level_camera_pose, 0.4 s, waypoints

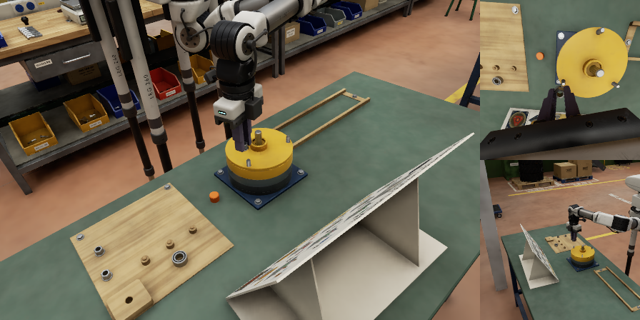R -27 427 586, 1 100 0, 56 0 83, 16. Base. Camera 591, -5 63 78, 100 8 0
R493607397501600500556500583016 B500500500

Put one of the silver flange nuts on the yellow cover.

R495608398501600500549500587007
